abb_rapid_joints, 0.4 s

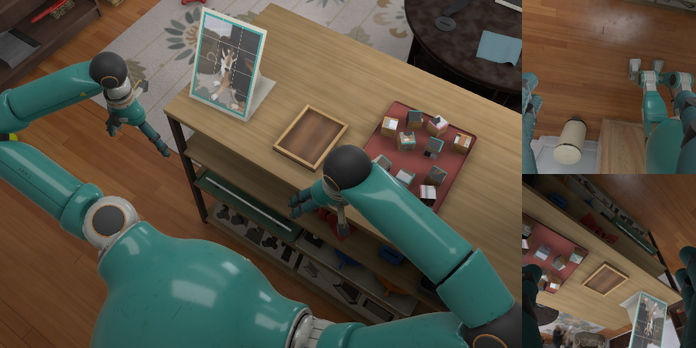R joints 11 137 66 121 -41 83 125, 314 -139 333, 22 14 -96, -59 81 -2, 126, tips 0 -75 146, 12 74 147, -12 74 147. L joints 122 117 -64 131 -56 104 -42, 306 346 244, 0 0 -100, 0 -100 0, 126, tips 0 75 145, 12 -74 147, -12 -74 147. Torso joints 388. Base. Camera -129 -275 1191, 44 29 -85, 48 -87 -5
T_ROB_R: MoveAbsJ [11.3,136.8,65.6,121.1,-40.7,82.5,124.7], vmax, fine, tool0;
T_ROB_R: g_MoveTo 126.1;
T_ROB_R: Set_thumb [0.0,-74.9,145.6];
T_ROB_R: Set_index [11.5,73.6,146.7];
T_ROB_R: Set_middle [-11.5,73.6,146.7];
T_ROB_L: MoveAbsJ [122.2,116.7,-63.5,131.4,-55.5,104.1,-41.7], vmax, fine, tool0;
T_ROB_L: g_MoveTo 126.1;
T_ROB_L: Set_thumb [0.0,75.1,145.4];
T_ROB_L: Set_index [11.5,-74.1,146.5];
T_ROB_L: Set_middle [-11.5,-74.1,146.5];
Set_torso [387.9];
Set_base [0.0,0.0,0.0];

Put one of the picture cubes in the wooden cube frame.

T_ROB_R: MoveAbsJ [14.3,133.7,59.7,120.5,-44.5,81.0,112.4], vmax, fine, tool0;
T_ROB_L: MoveAbsJ [122.1,116.6,-63.6,131.4,-55.6,104.0,-41.8], vmax, fine, tool0;
